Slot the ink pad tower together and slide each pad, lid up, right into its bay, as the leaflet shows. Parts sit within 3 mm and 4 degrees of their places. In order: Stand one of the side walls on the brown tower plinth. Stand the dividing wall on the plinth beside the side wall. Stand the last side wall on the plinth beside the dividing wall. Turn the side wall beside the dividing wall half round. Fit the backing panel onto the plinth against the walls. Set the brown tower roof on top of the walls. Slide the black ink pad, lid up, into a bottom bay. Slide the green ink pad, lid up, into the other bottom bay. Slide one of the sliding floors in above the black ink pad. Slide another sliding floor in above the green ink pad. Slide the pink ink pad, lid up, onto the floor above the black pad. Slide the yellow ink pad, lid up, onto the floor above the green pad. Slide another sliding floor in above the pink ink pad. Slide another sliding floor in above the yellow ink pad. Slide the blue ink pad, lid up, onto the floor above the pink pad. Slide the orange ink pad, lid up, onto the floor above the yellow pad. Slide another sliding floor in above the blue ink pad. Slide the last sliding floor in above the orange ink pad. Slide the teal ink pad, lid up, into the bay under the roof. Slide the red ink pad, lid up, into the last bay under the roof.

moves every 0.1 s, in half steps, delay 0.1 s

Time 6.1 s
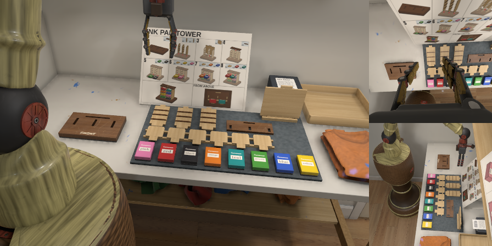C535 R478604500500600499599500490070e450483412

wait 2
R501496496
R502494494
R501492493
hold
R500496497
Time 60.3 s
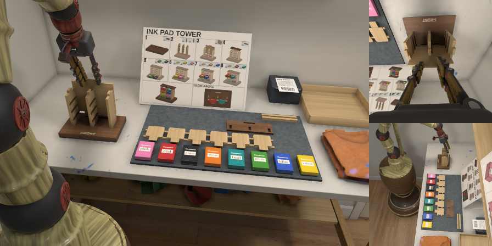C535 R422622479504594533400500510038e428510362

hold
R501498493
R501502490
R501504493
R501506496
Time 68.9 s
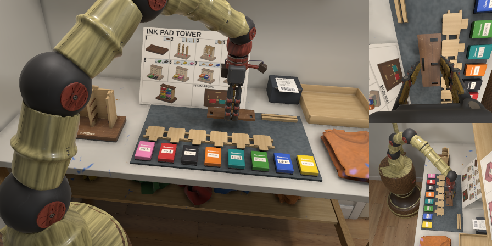C535 R538645475500600501490501400057e474533400

R394456497
R392458496
R393458494499500502500
R395458495
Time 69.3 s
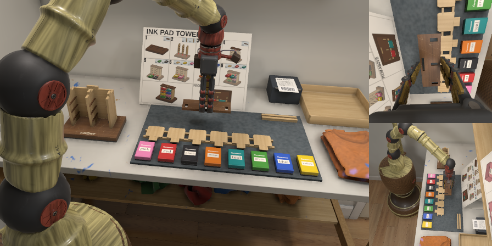C535 R513636473501600501490501400057e458522391

R395458495
R395458495
R395458495
R395458495
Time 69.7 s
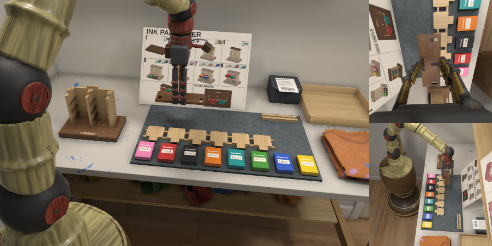C535 R491628473501600500490500400057e447516384

R395458495
R395462495
R394472500
R393484504
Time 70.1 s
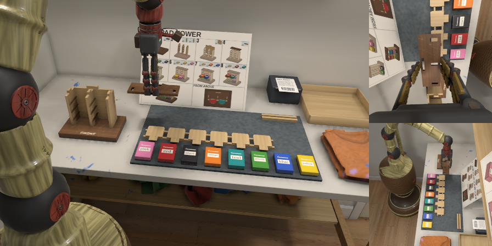C535 R472621472501600500490500400057e440513378

R391492508
R389496511
R387500510
R390500510
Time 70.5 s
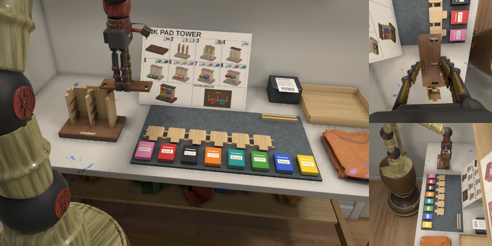C535 R449619473501600500490500400057e434512376

R396500509
R406500510
R428504506
R452506503
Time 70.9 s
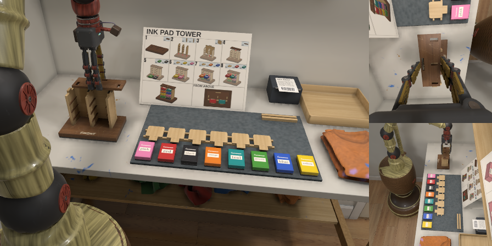C535 R427620476501600500490500400057e429512377

R476506500
R490504499
hold
hold
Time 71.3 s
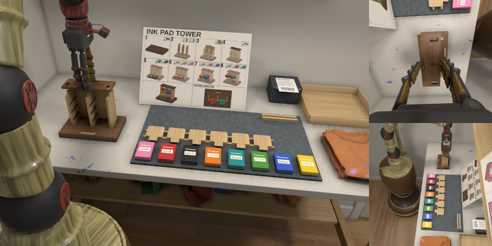C535 R420622476500600500490500400057e427513378

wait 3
R503496497
R504496495
hold
hold
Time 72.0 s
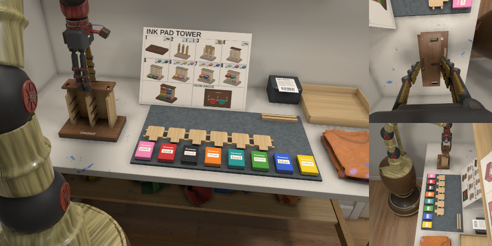C535 R421622476500600500490500400057e427513378

hold
R501498498
R501502498
R501504498
R503506497502500501500
R503506497
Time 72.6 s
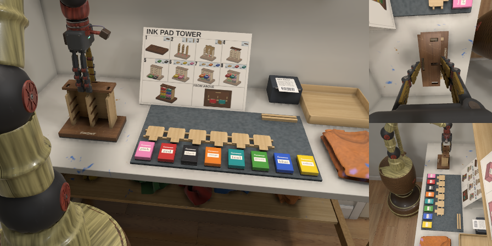C535 R421623476500600500490500400057e428513379

R501506496
R500506497
R500508497
R500508497
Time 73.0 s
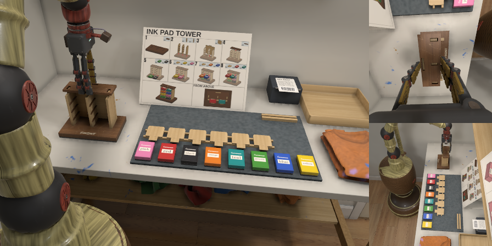C535 R421625476500600500490500400057e428514379

R500506497
R501502498
hold
hold
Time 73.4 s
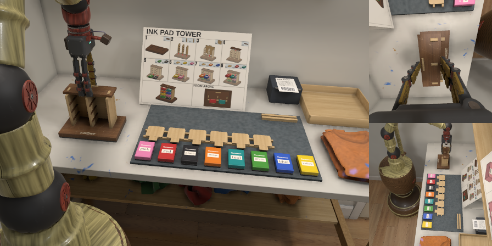C535 R421626476500600500490500400057e428514380

R501500498500500500510
R500500497500500500508
hold
hold
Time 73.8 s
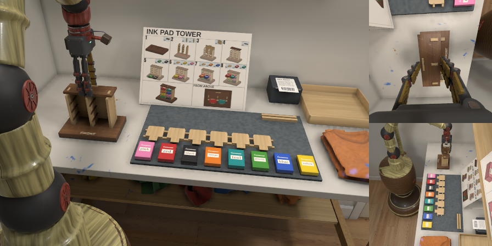C535 R421626476500600500490500400057e428514380

hold
hold
R503494497
R503482497
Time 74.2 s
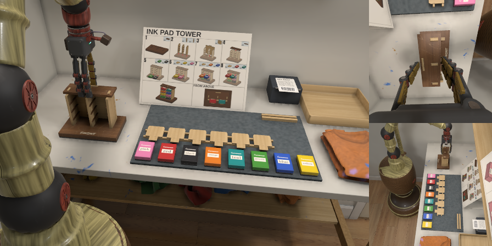C535 R421627476500600500490500400066e427514380

R503470497500500500492
R508462494500504500500
R518462486500510500500
R539474473500520500500
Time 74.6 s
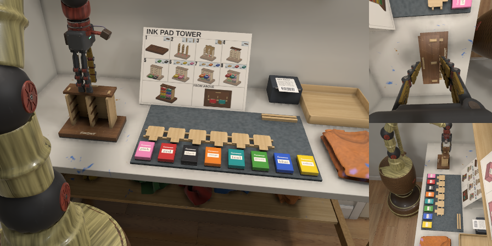C535 R422622476500600500489500401058e428513378

R560490459500532500500
R578506451500540500500
R584510446500546500500
R587512443500548500500
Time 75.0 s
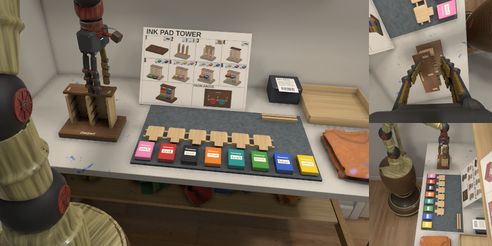C535 R435621468499600500466500406058e430511371

R587514443498548499500
R587518443498546499500
R589522445500546497500
R589524445500546497500
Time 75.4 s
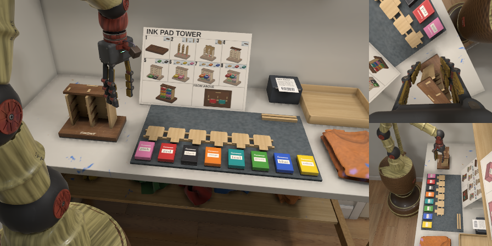C535 R455625455499600501433500426058e433510363

R589526445498548499500
R587530443497548497500
R588536442497548497500
R589538445500546497500
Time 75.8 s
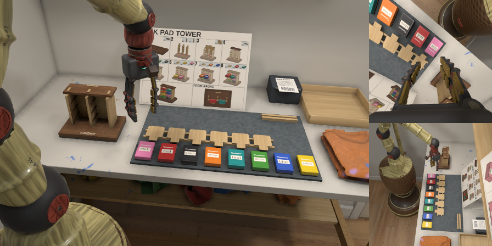C535 R471631446499600500414499449058e435511361

R590540443500546497500
R588542442498546499500
R589544445498548499500
R584546446498546496500
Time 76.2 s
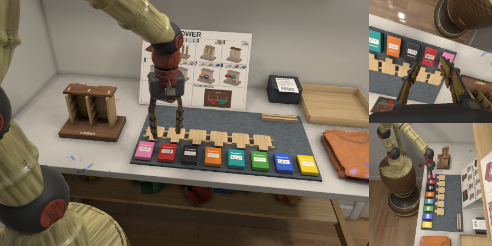C535 R491641433498600500401498485058e441512363

R578544451498542496500
R559538464498530496500
R537530476500520497500
R518520489
